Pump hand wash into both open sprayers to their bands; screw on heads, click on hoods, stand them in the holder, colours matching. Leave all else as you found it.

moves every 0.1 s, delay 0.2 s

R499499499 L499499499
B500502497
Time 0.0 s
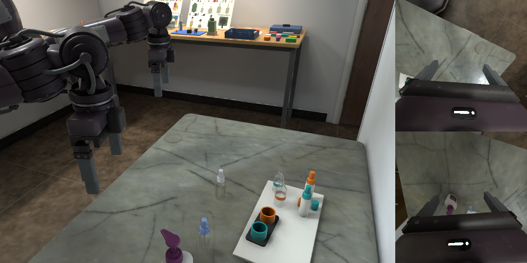C528 R455579369500600500508500600110e373543334 L470580478500600500508500600110e385542451

B501507491
B502514482
B504521473
B505528464
B506534456
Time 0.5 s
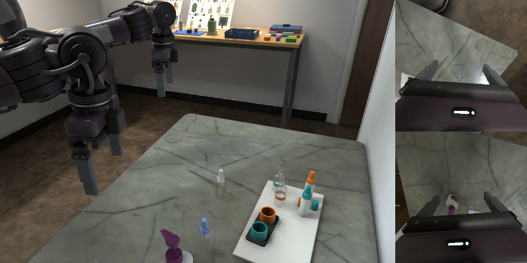C528 R455579368500600500514500599110e372543338 L475580476500600500514500599110e390542454

B507539449
B509544442
B510548436
B510551432
B511554428
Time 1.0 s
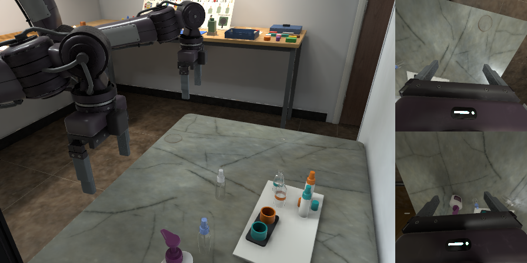C528 R457579368500600500534500594110e369543356 L499580470500600500533500594110e411542466

B512556426
B512557425
B512558424
B513558424
B512556426
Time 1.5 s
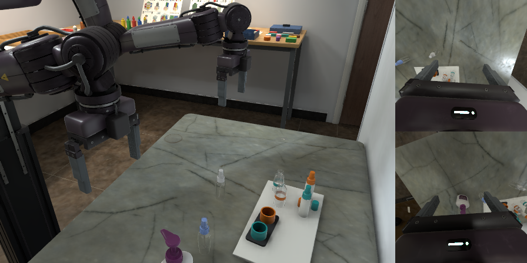C528 R459579367500600500559500581110e371543380 L528580453499600500559500581110e442542474

B511554428
B510551432
B510547438
B509542444
R498500500 B507538450
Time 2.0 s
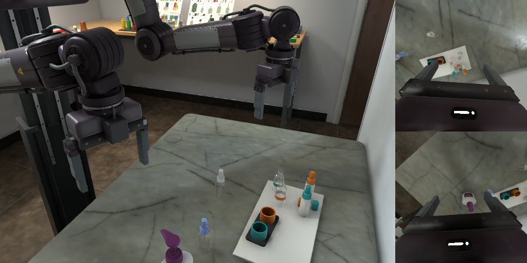C528 R460579366500600500578500562110e379543401 L550580430499600500578500562110e472542473

B506533457
B505526465
B503519474
B501513483
B501507492
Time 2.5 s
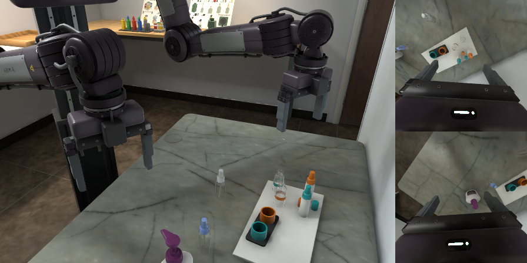C528 R461579364500600500587500549110e385543412 L559580414499600500587500550110e489542468

hold
hold
hold
hold
hold
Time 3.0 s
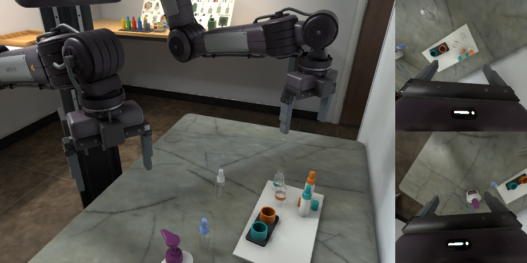C528 R461579364500600500588500548110e386543413 L559580412500600500588500548110e491542468

hold
L500498497500502499500
L503496489501507496500
L507493480502513492500
L511490471502520489500
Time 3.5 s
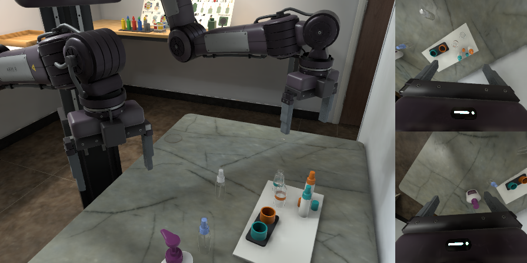C528 R461579364500600500588500548110e387543413 L560580410502600501590498544110e492541467

L512488462502525486500
L512486455503530484500
L510485450505535482500
L507485446506539481500
L503489446507541481500
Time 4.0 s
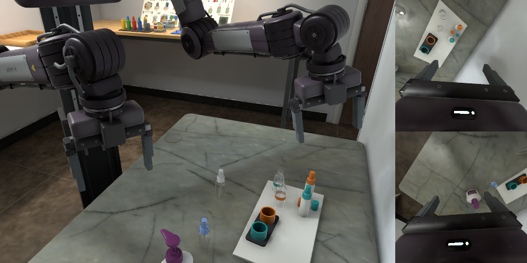C528 R461579364500600500588500548110e387543413 L568573388529596499595471494110e502537463

L498494450509543482500e528481491
L494501458512544484500e530479492
L493510471514542487500e528478493
L494518484517539490500e526478494
L497522498519536492500e524477495
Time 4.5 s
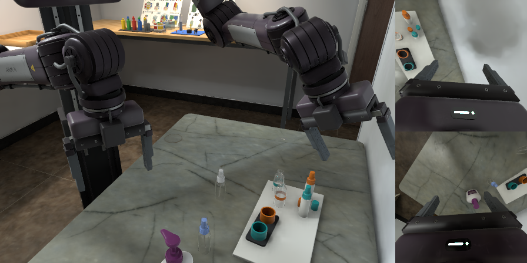C528 R461580364500600500588500548110e386543413 L567573363552584484548457423110e517527459

L501525511520532495500e522478498
L506525522520527498500e519479498
L509523530519522500500e516481499
L510519534518517501500e513483499
L510515533516512501500e510486498
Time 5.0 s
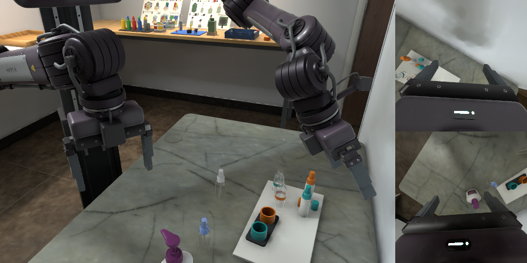C528 R461579364500600500588500548110e386543413 L570587370550586487493489401110e529515459

L508510528512508501500e507489498
L505505521508505502500e504493498
L502501511505502501500e502496497
L500500504502501500500
hold
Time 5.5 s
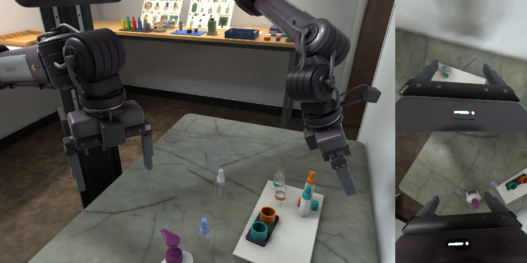C528 R461579364500600500588500548110e386543413 L574592383547588497478508403110e533510461

hold
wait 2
L498498501
L497497501
hold
hold
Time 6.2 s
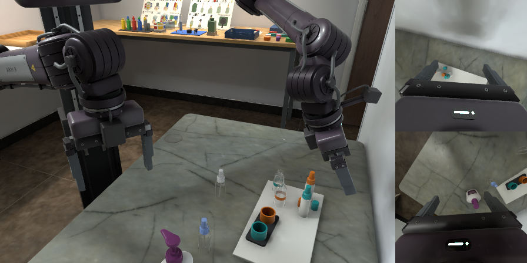C528 R461579364500600500588500548110e386543413 L574592383547588498478509403110e533510460

L498499501
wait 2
L499496499500501500500
L499491496499504500500
L499485492499509501500e508487498
L498480490499513502500e512479497
L497477492500516503500e513475500
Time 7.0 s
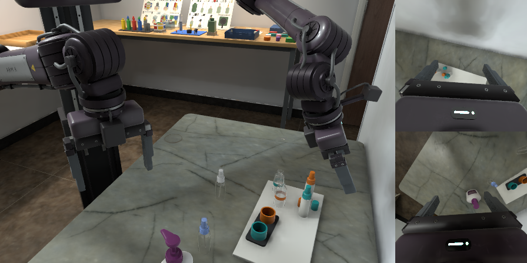C528 R461579364500600500588500548110e386543413 L574590382546589495473508404110e535507461

L494477498502518504500e514471503
L492477507504518506500e515467506
L490480518506518508500e514466509
L489484528507516510500e512467514
L486487537508513512500e509471515
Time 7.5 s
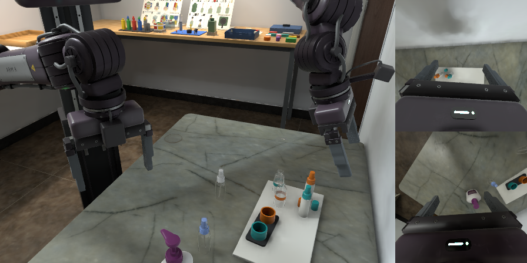C528 R461580364500600500588500548110e386543413 L572578381535592485444508418110e543491465

L484490543509511513500e507473516
L483492544509508513500e505477514
L482494541508506512500e503482513
L483495535507504511500e501488512
L486496526505502508500e501492506
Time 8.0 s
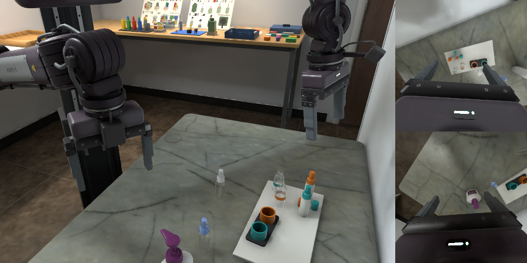C528 R461580364500600500588500548110e386543413 L564573402511599494426504433110e547476476

L491498516503501505500e500495502
L496499506
hold
L498499500
hold
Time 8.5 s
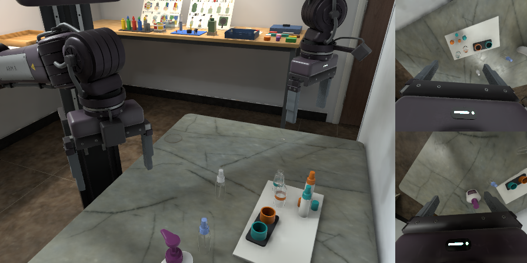C528 R461579364500600500588500548110e386542413 L560572412500600500423500436110e547474479

hold
R498503501e502506498 L499503501e500505496
R498511501e503513498 L499510501e500512496
R499518500e503518499 L498517500e500519496
R499523500e502519499 L498523500e500522495
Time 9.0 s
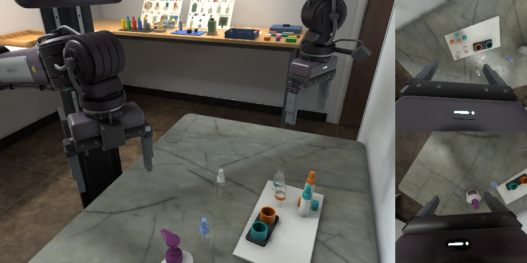C528 R461582364500600500588500548110e386545413 L560574412500600500423500436110e547476479

R499524500e501520499 L499524500e500522495
R498522501e502520499 L499521501500500500500e500522497
R498520501e502520499 L498519501e500522498
R498518501e502520498 L498518501e500521497
R499516500e503520498 L499516501e500520498
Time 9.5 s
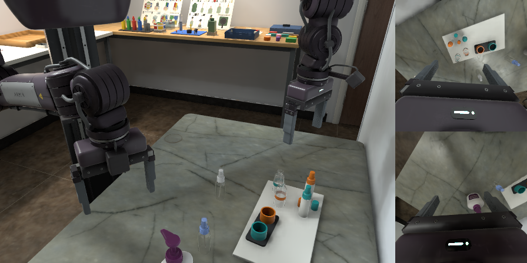C528 R461595364500600500588500548110e386557414 L560587412500600500423500436110e547488478

R499511500e504517498 L499510500e500516499
L499503500
hold
hold
hold
